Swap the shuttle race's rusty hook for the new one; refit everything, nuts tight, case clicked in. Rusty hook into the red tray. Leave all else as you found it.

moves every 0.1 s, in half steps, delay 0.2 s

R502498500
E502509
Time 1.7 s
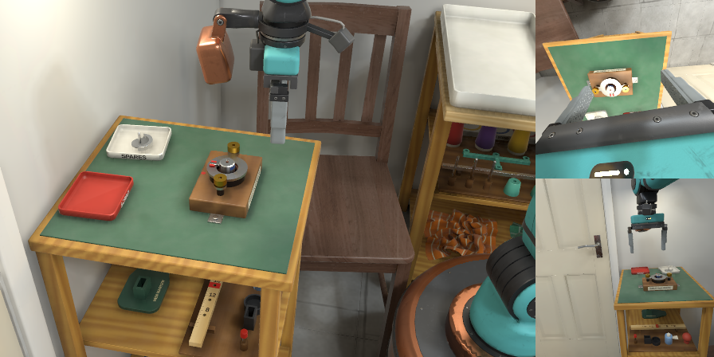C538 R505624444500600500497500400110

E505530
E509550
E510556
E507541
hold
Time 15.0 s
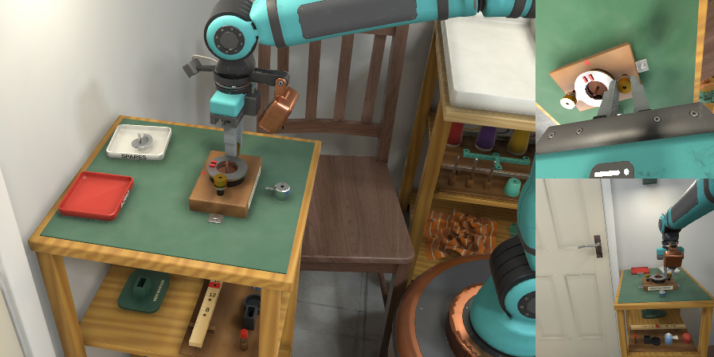C538 R487660474500600500526500596020

R500498500500522500513
R500498500500546500500
R500498500500582500500
R502496499500610500500
R504496498500628500500
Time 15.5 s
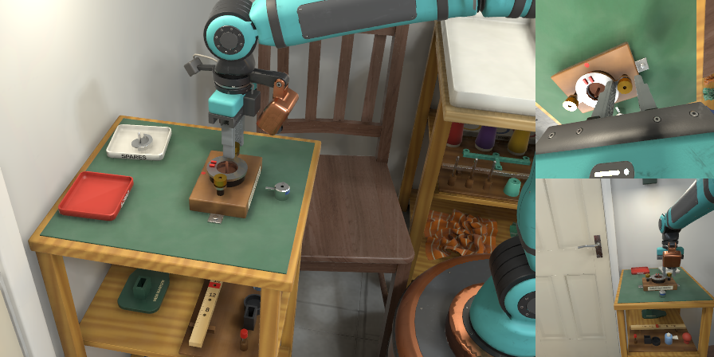C538 R486660474500600500541500591033

R503496500500634500500
R503498500500634500500
R502498501500634500500
R502498499500634500500
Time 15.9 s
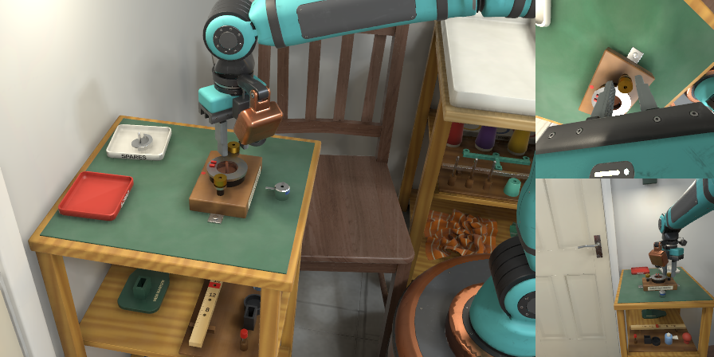C538 R486659474500600500593500537033

R502498500500634502500
R502498500500634502500
R502498499501632502500
R502498499500632500500
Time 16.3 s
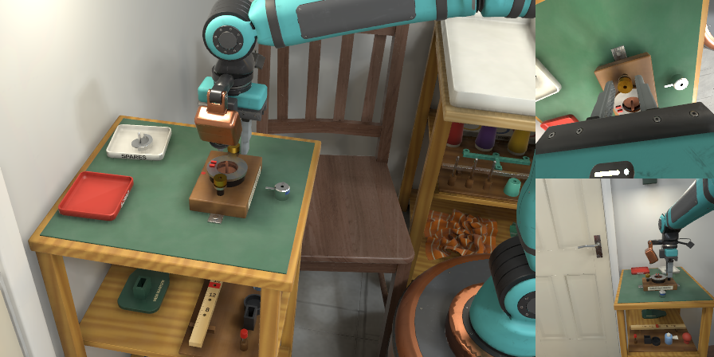C538 R486660474500600500591500458033

R501498499500634500500
R502496501500634500500
R502496501500634500500
R502498500500634500500
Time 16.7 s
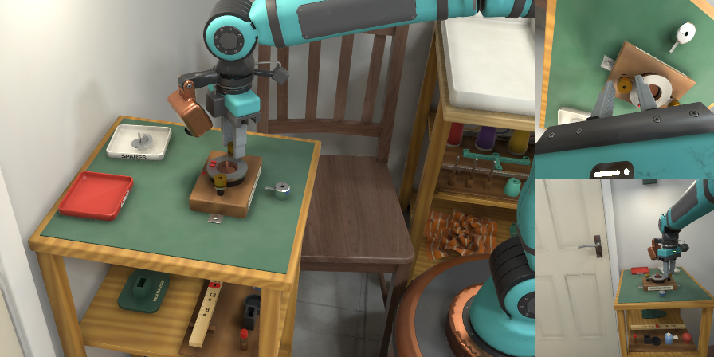C538 R486660474500600500531500405033

R502498498502634500500
R502498500502634500500
R502498499501632502500
R502498499501634502500
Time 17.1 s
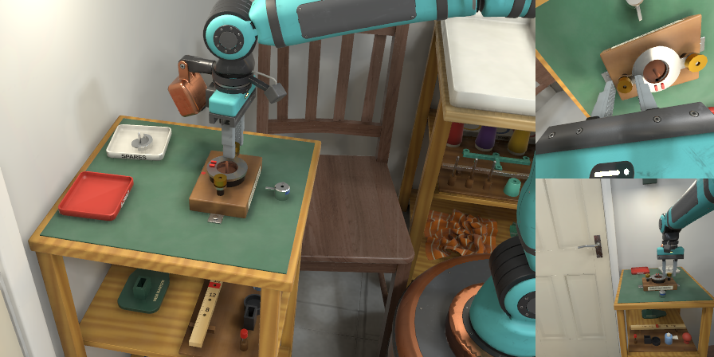C538 R486660474500600500452500412033

R501498499500634500500
R501496498500634500500
R502498501500634500500
R502498500500634500500
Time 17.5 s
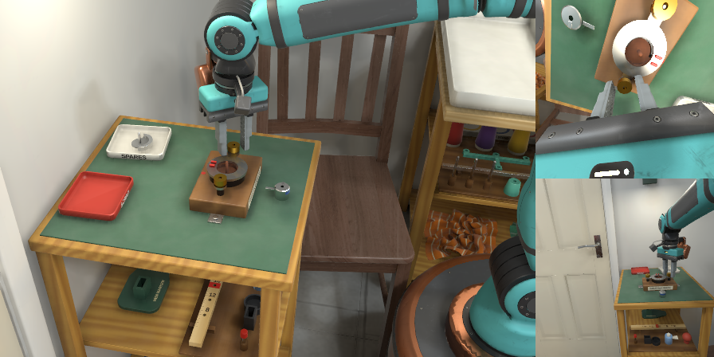C538 R486660473500600500401500485033

R502498500500634500500
R502498499500632500500
R502496499500626500500
R503498500500588500500
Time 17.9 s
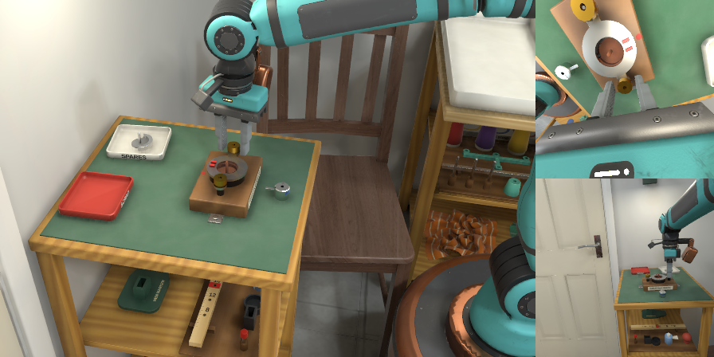C538 R486660474500600500421500562033

hold
R502498501500512500500
hold
hold
